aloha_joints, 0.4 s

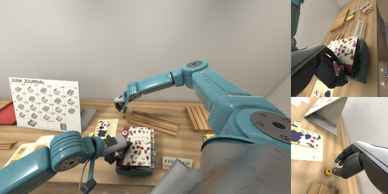R joints 91 52 -107 96 53 -39 50, 573 -258 59, 1 0 -100, 97 25 1, 16, tips 15 31 124, 21 62 126, 4 63 125. L joints 77 14 -88 111 65 -58 8, 329 -101 101, 0 0 -100, -1 100 0, 11, tips 17 -28 107, 19 -63 107, 6 -45 64. Torso joints 292. Base. Head -43 40. Camera 135 -58 557, 56 -52 -64, -68 -73 0
[1.340, 0.239, -1.536, 1.944, 1.132, -1.008, 0.146, 0.12, 0.017, -0.028, 0.107, 0.019, -0.063, 0.107, 0.006, -0.045, 0.064, 1.597, 0.909, -1.872, 1.671, 0.934, -0.681, 0.864, 0.17, 0.015, 0.031, 0.124, 0.021, 0.062, 0.126, 0.004, 0.063, 0.125, 0.292, 0.000, 0.000, 0.000, -0.750, 0.701]

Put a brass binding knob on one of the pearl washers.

[1.350, 0.240, -1.527, 1.949, 1.144, -1.016, 0.148, 0.22, 0.017, -0.022, 0.107, 0.018, -0.071, 0.107, 0.006, -0.045, 0.071, 1.601, 0.905, -1.908, 1.667, 0.918, -0.655, 0.889, 0.17, 0.015, 0.031, 0.124, 0.021, 0.062, 0.126, 0.004, 0.063, 0.125, 0.292, 0.000, 0.000, 0.000, -0.749, 0.701]
